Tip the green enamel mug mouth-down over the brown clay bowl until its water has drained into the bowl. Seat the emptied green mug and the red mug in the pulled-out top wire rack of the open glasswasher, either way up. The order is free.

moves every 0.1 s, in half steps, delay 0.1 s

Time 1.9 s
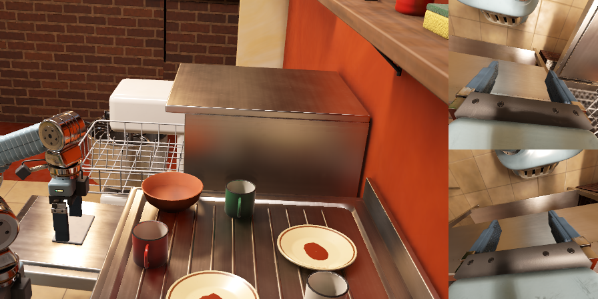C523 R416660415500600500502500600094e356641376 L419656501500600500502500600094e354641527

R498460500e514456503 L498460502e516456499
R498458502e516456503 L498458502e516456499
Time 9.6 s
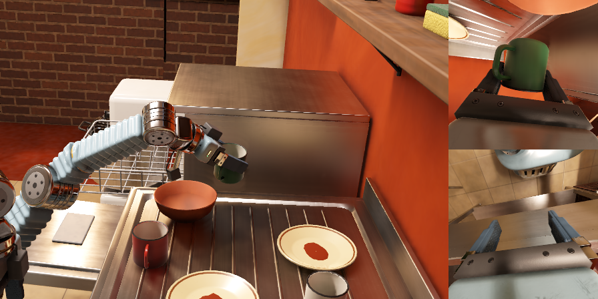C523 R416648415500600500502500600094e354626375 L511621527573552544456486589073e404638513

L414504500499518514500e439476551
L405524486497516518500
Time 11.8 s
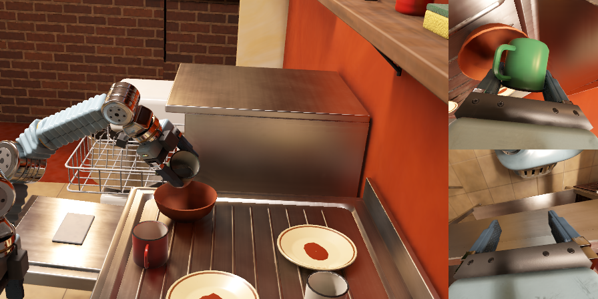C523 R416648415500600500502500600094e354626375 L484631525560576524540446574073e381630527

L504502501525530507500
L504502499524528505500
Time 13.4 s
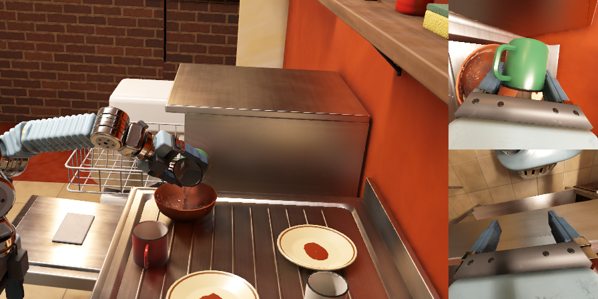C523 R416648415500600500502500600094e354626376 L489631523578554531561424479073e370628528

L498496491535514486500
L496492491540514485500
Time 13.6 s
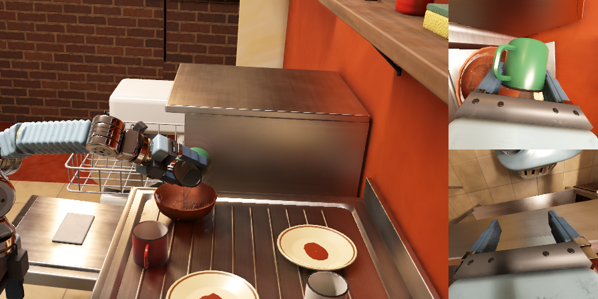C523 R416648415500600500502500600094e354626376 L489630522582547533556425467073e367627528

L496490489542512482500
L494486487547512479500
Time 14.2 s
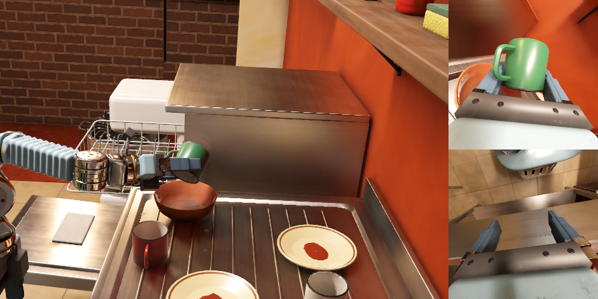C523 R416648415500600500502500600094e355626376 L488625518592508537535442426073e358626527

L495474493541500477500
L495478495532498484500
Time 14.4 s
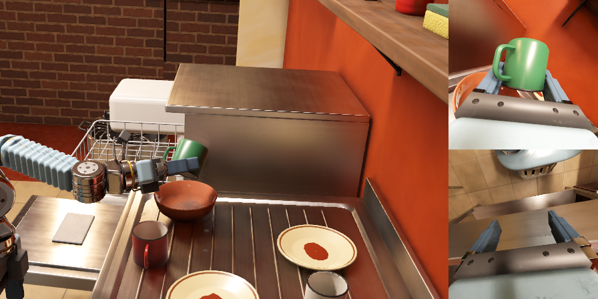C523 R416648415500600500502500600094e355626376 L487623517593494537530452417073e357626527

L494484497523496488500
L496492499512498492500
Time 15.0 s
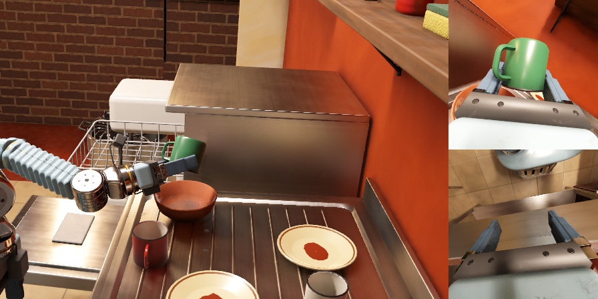C523 R416648415500600500502500600094e354626376 L487620517591482537528462412073e357626527

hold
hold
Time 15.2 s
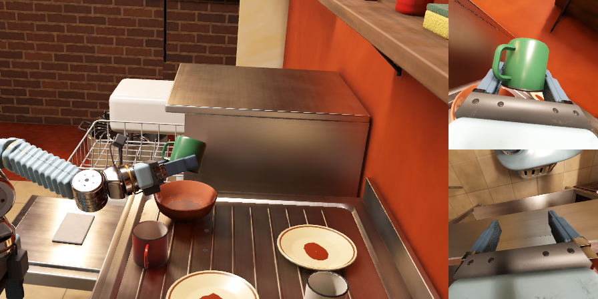C523 R416648415500600500502500600094e354626376 L487620517591482537528462412073e358626527

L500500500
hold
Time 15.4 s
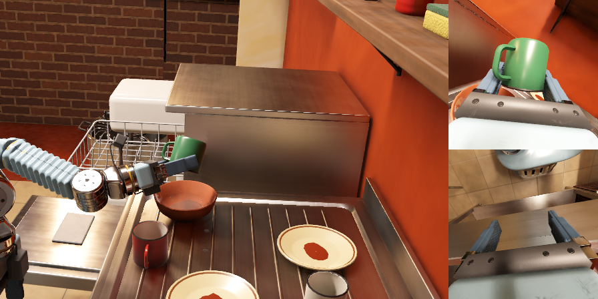C523 R416648415500600500502500600094e354626376 L487620517591482537528462412073e358626527

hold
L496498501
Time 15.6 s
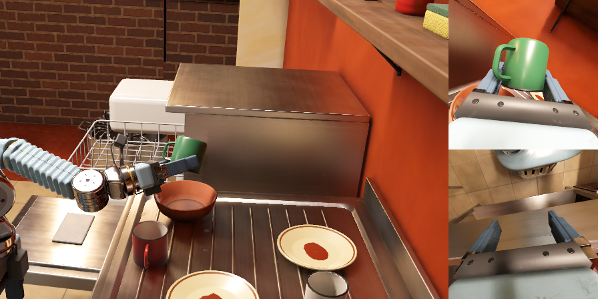C523 R416648415500600500502500600094e354626376 L487620517591482537528462412073e358626527

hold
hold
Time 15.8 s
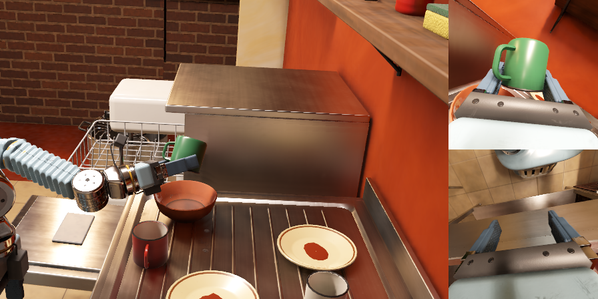C523 R416648415500600500502500600094e355626376 L487620517591482537528462412073e358626527

hold
hold
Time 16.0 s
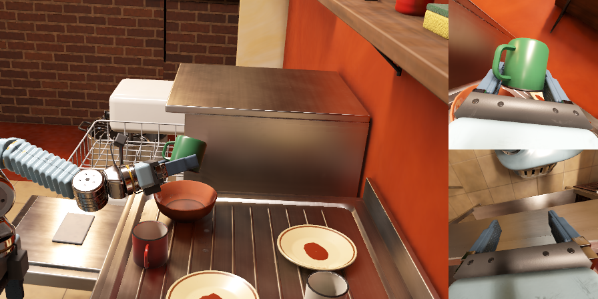C523 R416648415500600500502500600094e355626376 L487620517591482537528462412073e358626527

hold
hold
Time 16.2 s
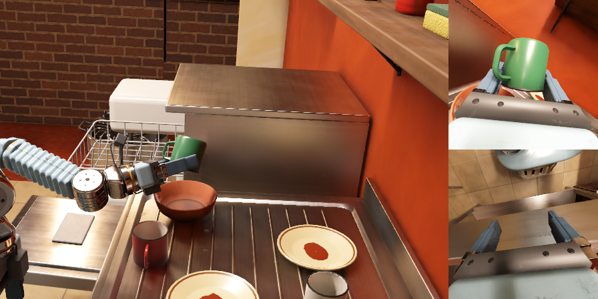C523 R416648415500600500502500600094e355626376 L487620517591482537528462412073e358626527

hold
L498500502491502504500
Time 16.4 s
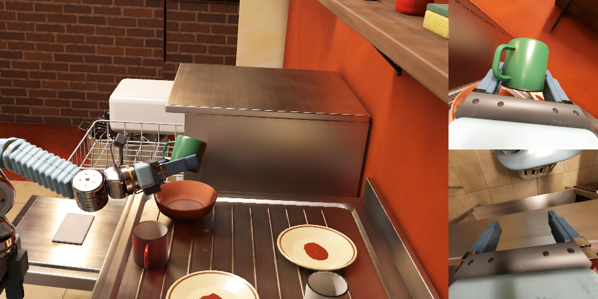C523 R416648415500600500502500600094e355626376 L487620517591482537528462412073e358626527

L497498504482502509500
L497496506468502516500
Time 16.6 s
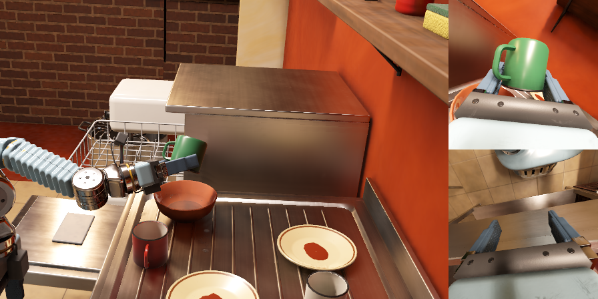C523 R416648415500600500502500600094e355626376 L487620517592485537528459413073e358626527

L500498508459502521500
L502496511448500525500
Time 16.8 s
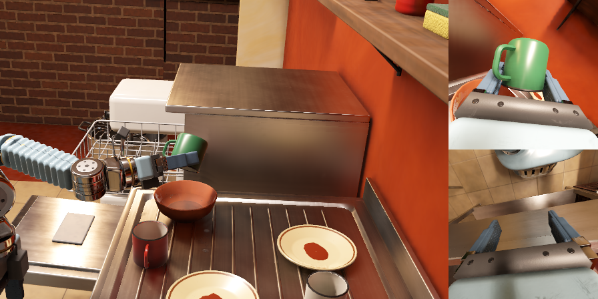C523 R416648415500600500502500600094e354626376 L487619518593495538531451419073e357626527

L502496511444496528500
L502494511444492528500
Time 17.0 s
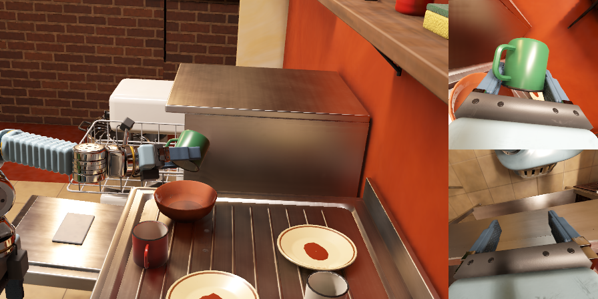C523 R416648415500600500502500600094e354626376 L488619519592511537536439429073e358626527

L502496513446490526500
L495496513451490519500
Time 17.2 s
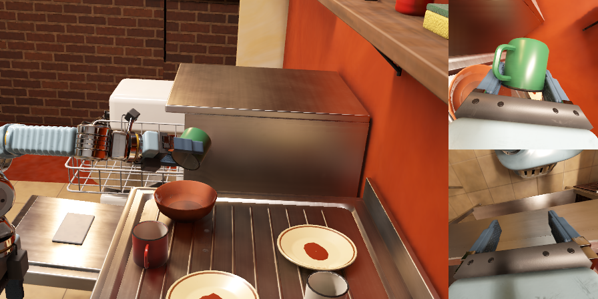C523 R416648415500600500502500600094e354626376 L488618520589528536545431444073e362626527

L486494518457490510500
L463488532455486499500
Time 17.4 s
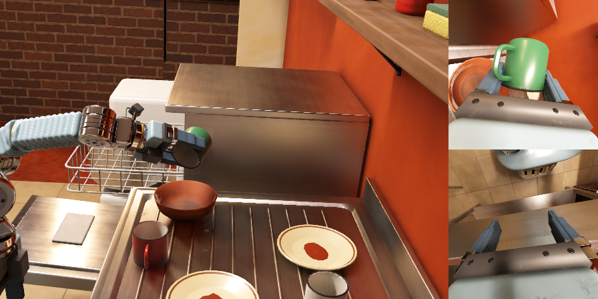C523 R416648415500600500502500600094e354626376 L488617522585539534551425458073e366627527

L442484548449484492500
L423478560441482487500
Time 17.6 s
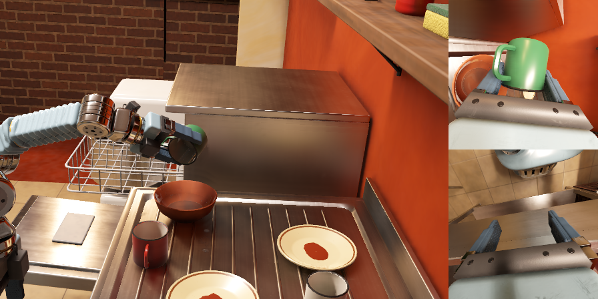C523 R416648415500600500502500600094e354626375 L484616525584544531552419473073e365627528

L416480567440480484500
L413484571440480486500e434496485
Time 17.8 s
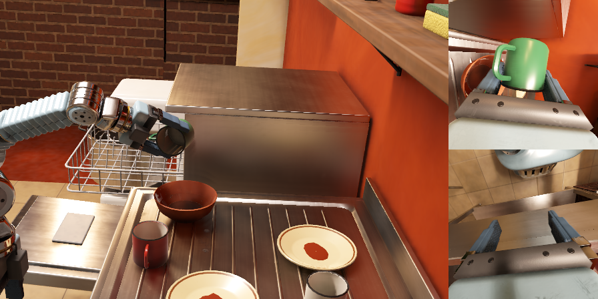C523 R416648415500600500502500600094e354626376 L476614532585546527549413494073e357626527

R498502500 L413488573440480486500
L416496575439480490500
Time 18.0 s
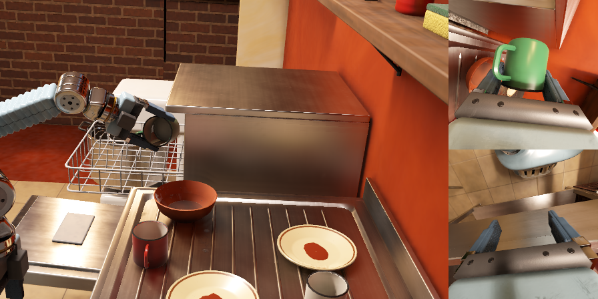C523 R416648415500600500502500600094e354626376 L468612539585547523544412517073e348626526

L422506579438480494500
L433516585439480500500
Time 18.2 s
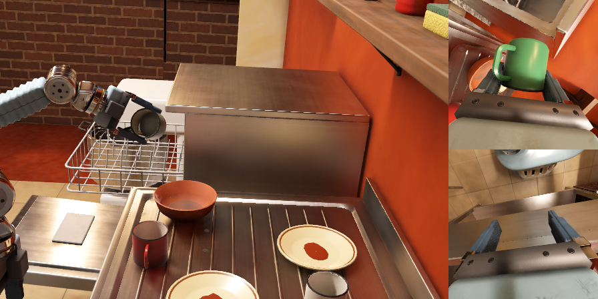C523 R416648415500600500502500600094e354626375 L459612547585549519539417539073e341626524

L444524587442478505500
L459530594442476505500
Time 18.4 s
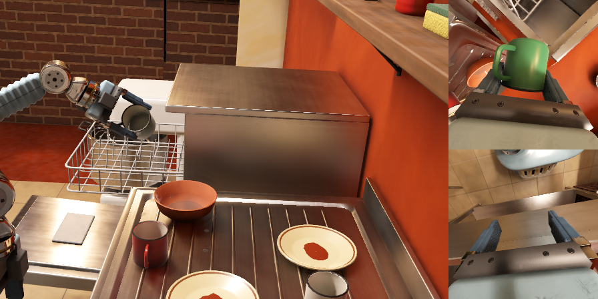C523 R416648415500600500502500600094e354626375 L453614556584553513536428559073e338626525

L470532600442472503500
L482530602443472501500
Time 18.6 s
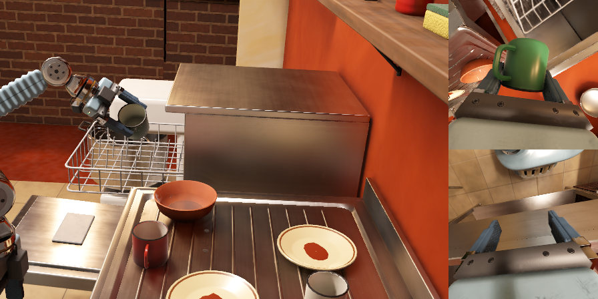C523 R416648415500600500502500600094e354626375 L449617566582556509531443576073e339627526

L491528598444472497500
L500540594445472491500
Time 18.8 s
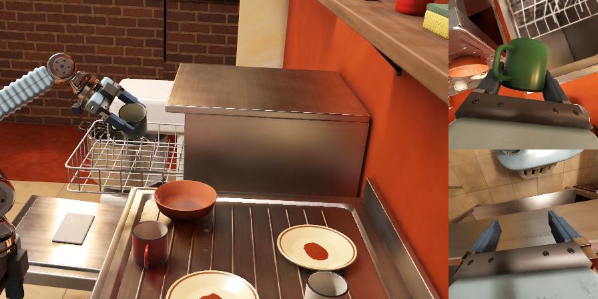C523 R416648415500600500502500600094e354626375 L448619577581558505523460589073e344627529

L508558585449474490500
L513582570457480492500
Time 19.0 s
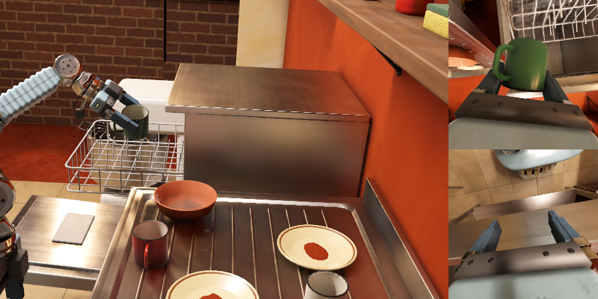C523 R416648415500600500502500600094e354626375 L448624586582557502513478597073e349627532

L518602552467486494500
L519604530481490494500
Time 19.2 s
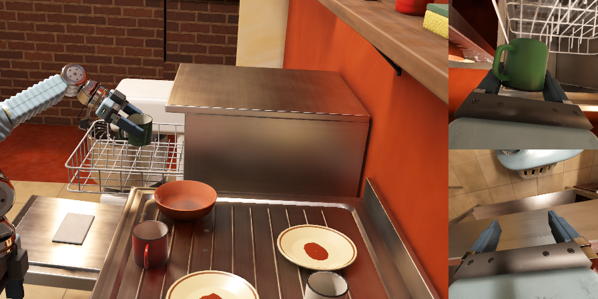C523 R416648416500600500502500600094e354626375 L450633593584554499506493600073e352628534

L518598514490494498500
L511576504
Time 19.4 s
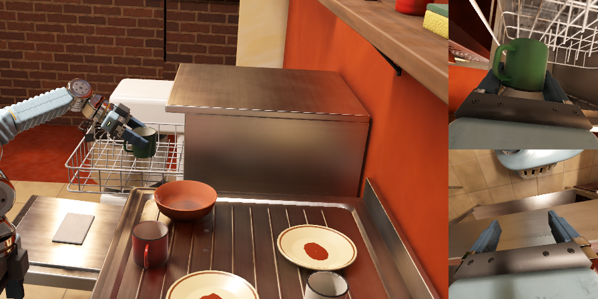C523 R416648416500600500502500600094e354626375 L453644596585553498503499600073e353628535

L506552499
L500526498500500500500
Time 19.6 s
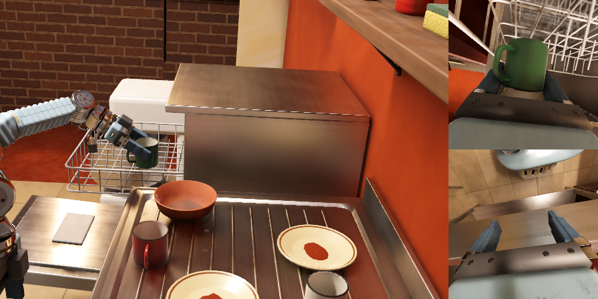C523 R416648416500600500502500600094e354626375 L454651597585553498502500600073e353628535

L498508498
hold
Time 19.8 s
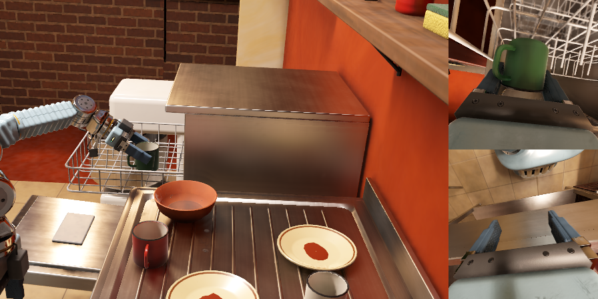C523 R416648416500600500502500600094e354626375 L454654597585553498502500600073e353628535

hold
hold
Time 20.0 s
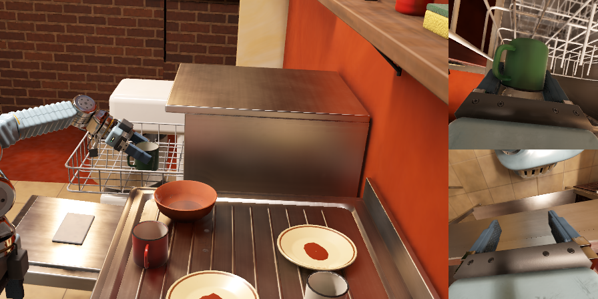C523 R416648416500600500502500600094e354626375 L454653597585553498502500600073e353628535

hold
hold
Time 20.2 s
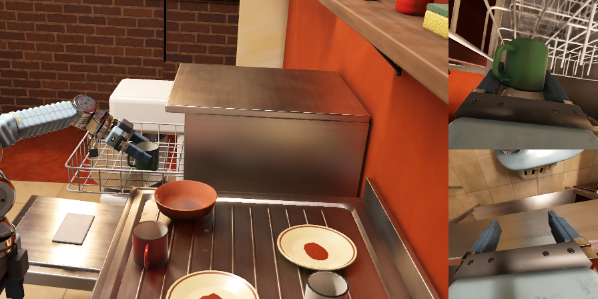C523 R416648416500600500502500600094e354626375 L454653597585553498502500600073e353628535

L499498496
hold
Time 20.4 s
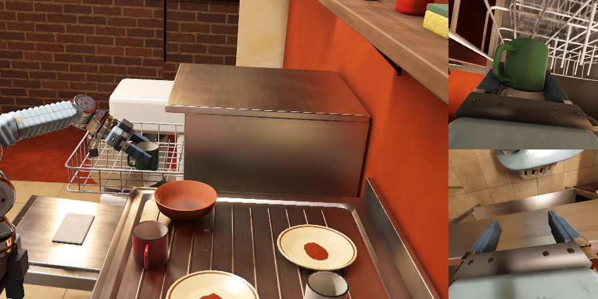C523 R416648416500600500502500600094e354626375 L454653597585553498502500600073e353628535

hold
hold
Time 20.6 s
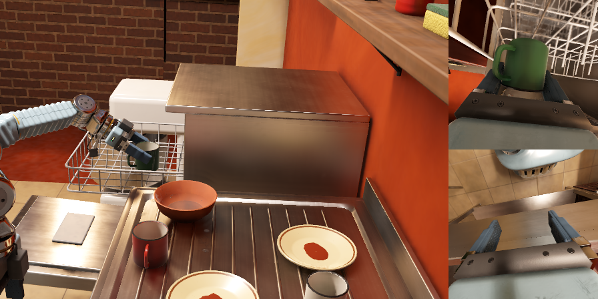C523 R416648416500600500502500600094e354626375 L454653596585553498502500600073e353628535

L494514497
L494528497
